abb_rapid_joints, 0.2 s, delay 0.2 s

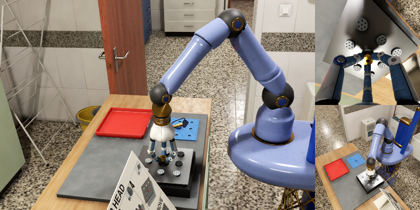R joints -10 29 21 106 -13 47 -58, 462 198 102, 0 0 -100, -9 100 0, 20, tips 0 -17 146, 16 9 146, -16 10 146. Torso joints 566. Base. Camera 287 1148 841, 17 -86 -48, -98 -17 -5
MoveAbsJ [-9.9,28.7,20.6,106.0,-13.2,47.4,-58.1], vmax, fine, tool0;
g_MoveTo 20.3;
Set_thumb [0.0,-17.4,146.3];
Set_index [15.8,9.1,145.5];
Set_middle [-16.2,9.6,146.0];
Set_torso [565.8];
Set_base [0.0,0.0,0.0];

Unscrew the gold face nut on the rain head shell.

MoveAbsJ [-1.0,30.7,32.0,106.1,-20.9,48.6,-107.9], vmax, fine, tool0;
g_MoveTo 5.7;
Set_thumb [0.0,-6.3,141.4];
Set_index [4.9,2.5,139.9];
Set_middle [-5.2,0.6,139.0];
Set_base [-0.1,0.0,0.0];
